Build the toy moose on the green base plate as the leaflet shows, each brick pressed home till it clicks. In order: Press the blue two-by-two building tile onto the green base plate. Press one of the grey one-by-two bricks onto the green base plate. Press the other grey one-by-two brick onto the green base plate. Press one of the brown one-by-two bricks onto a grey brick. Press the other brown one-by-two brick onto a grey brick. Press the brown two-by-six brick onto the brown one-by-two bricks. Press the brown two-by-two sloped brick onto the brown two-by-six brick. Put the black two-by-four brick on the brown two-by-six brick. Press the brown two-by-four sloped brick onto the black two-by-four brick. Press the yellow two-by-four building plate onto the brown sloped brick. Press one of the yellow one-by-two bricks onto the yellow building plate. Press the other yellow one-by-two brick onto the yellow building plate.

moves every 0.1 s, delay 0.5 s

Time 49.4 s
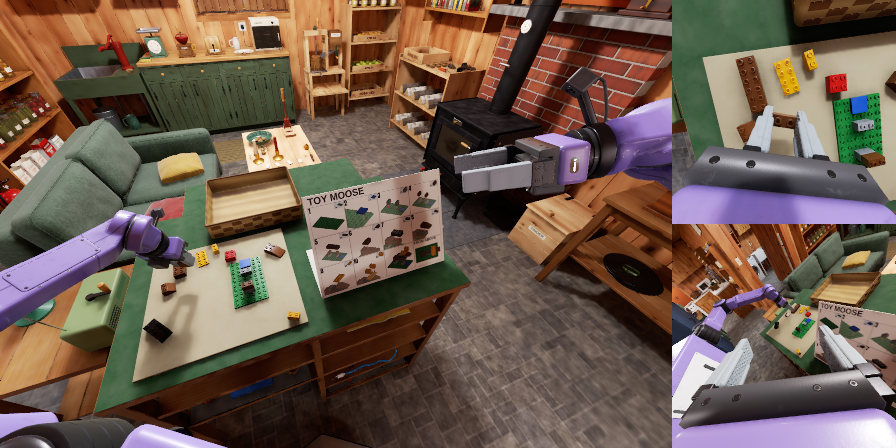C544 R550552330408533519530530591094e631559246 L397646360498594534600500505031e374577263

L533508502501492499500e514501525
L521512501500494499500
L513515500500496500500
L506512500
hold
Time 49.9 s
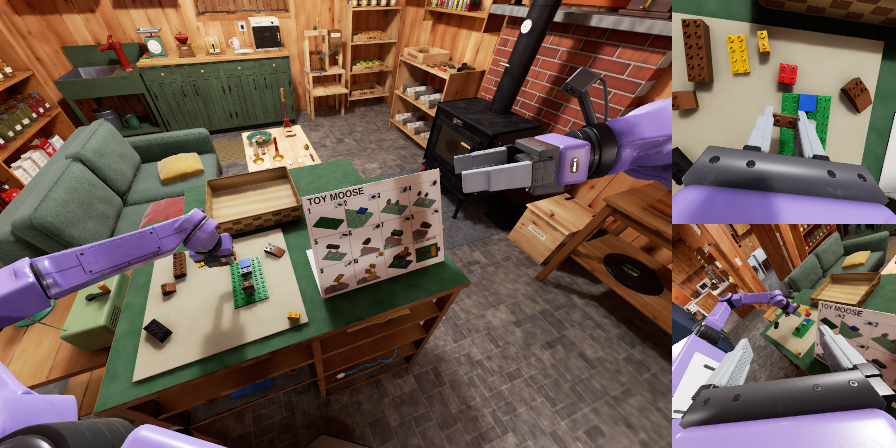C544 R550552330408533519530530591094e631559246 L424647361489594533596501529031e379574279

hold
hold
hold
hold
L500506499
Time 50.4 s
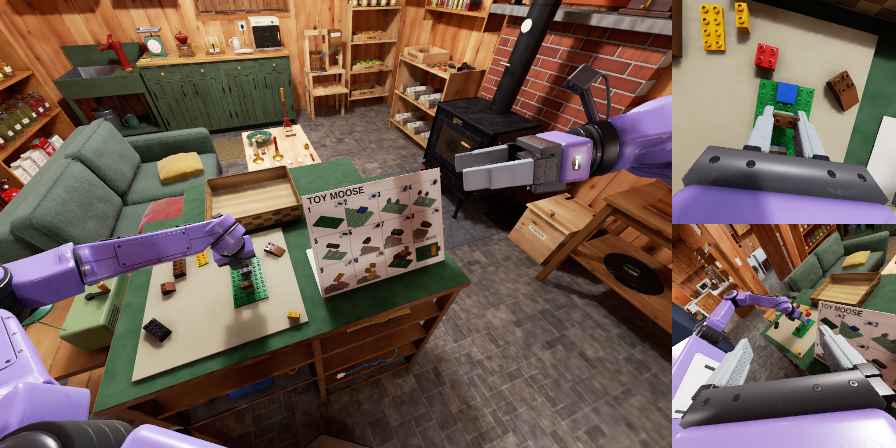C544 R550551330408533519530530591094e631558246 L434652362487594533593500537031e385574288

L500510498
L500510498
L502505499
L502503501
L502503503
L499502503
